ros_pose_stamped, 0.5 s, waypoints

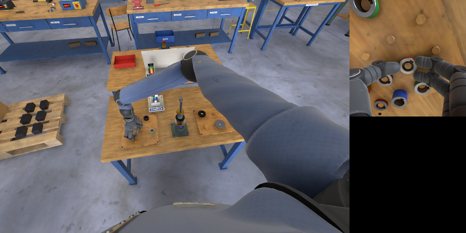R 728 159 7, 0 1 -100, -80 60 0, 25, tips 0 -25 159, 15 22 160, -15 22 160. Base. Head -11 52. Camera 132 -16 931, 60 -11 -79, -18 -98 0
pose: {position: {x: 0.7278, y: 0.1593, z: 0.0067}, orientation: {x: -0.450, y: 0.893, z: 0.004, w: 0.004}}
gripper: {position: 0.0249}
thumb: {thumb_x: 0.0000, thumb_y: -0.0255, thumb_z: 0.1585}
index: {index_x: 0.0152, index_y: 0.0220, index_z: 0.1603}
middle: {middle_x: -0.0152, middle_y: 0.0218, middle_z: 0.1599}
base: {forward: 0.0000, left: 0.0000, turn_left: 0.000}
head: {pan: -0.185, tilt: 0.913}

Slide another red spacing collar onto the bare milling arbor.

pose: {position: {x: 0.7279, y: 0.1594, z: 0.0118}, orientation: {x: -0.450, y: 0.893, z: 0.004, w: 0.004}}
gripper: {position: 0.0099}
thumb: {thumb_x: 0.0000, thumb_y: -0.0234, thumb_z: 0.1574}
index: {index_x: 0.0152, index_y: 0.0189, index_z: 0.1585}
middle: {middle_x: -0.0152, middle_y: 0.0198, middle_z: 0.1589}
base: {forward: 0.0001, left: 0.0000, turn_left: 0.000}
